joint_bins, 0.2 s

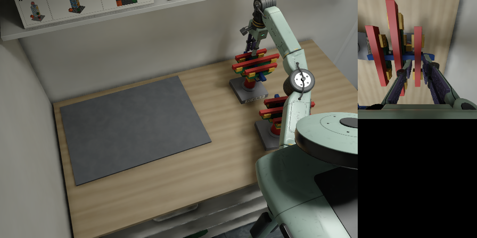R joints 39 110 -85 41 -80 109 -86, 851 -188 234, 0 1 -100, 100 2 0, 25. Torso joints 612. Base. Camera -98 515 1250, 55 -20 -81, -32 -95 1

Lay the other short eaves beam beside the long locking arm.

139 131 134 150 134 130 141 128 128 128 128 128
